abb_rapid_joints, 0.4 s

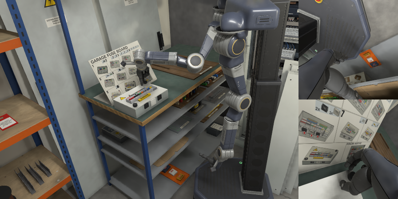R joints -46 55 52 57 -77 -90 79, 574 -123 938, -1 0 -100, 24 -97 0, 35, tips 16 22 124, 23 71 125, 6 72 125, -10 40 66, -21 39 60. L joints 37 -10 2 18 70 -37 47, 172 93 512, 72 -58 -38, 50 6 87, 96, tips 15 12 123, 21 -106 124, 4 -106 125, -13 -107 122, -28 -104 102. Torso joints 660. Base. Camera 162 1231 1616, 23 -84 -50, -97 -21 -10
T_ROB_R: MoveAbsJ [-46.4,55.0,52.2,57.0,-77.3,-89.5,78.7], vmax, fine, tool0;
T_ROB_R: g_MoveTo 34.6;
T_ROB_R: Set_thumb [15.8,21.9,124.1];
T_ROB_R: Set_index [23.3,71.2,124.9];
T_ROB_R: Set_middle [6.3,71.7,125.2];
T_ROB_R: Set_ring [-10.2,39.8,66.4];
T_ROB_R: Set_little [-21.2,39.0,59.5];
T_ROB_L: MoveAbsJ [37.2,-9.9,2.0,17.6,70.3,-37.0,47.5], vmax, fine, tool0;
T_ROB_L: g_MoveTo 96.0;
T_ROB_L: Set_thumb [15.1,12.0,123.1];
T_ROB_L: Set_index [21.1,-105.7,124.2];
T_ROB_L: Set_middle [4.0,-106.2,125.3];
T_ROB_L: Set_ring [-12.5,-106.9,121.6];
T_ROB_L: Set_little [-28.1,-104.4,102.2];
Set_torso [660.3];
Set_base [0.0,0.0,0.0];

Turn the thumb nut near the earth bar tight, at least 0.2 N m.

T_ROB_R: MoveAbsJ [-55.2,49.7,55.2,69.5,-76.1,-92.3,75.7], vmax, fine, tool0;
T_ROB_R: g_MoveTo 34.3;
T_ROB_R: Set_thumb [14.8,21.8,124.1];
T_ROB_R: Set_middle [6.1,70.6,124.5];
T_ROB_R: Set_ring [-10.2,39.7,66.4];
T_ROB_R: Set_little [-21.6,39.0,59.6];
T_ROB_L: MoveAbsJ [37.0,-9.8,2.5,17.4,70.3,-37.1,47.0], vmax, fine, tool0;
Set_base [0.0,-0.1,0.0];
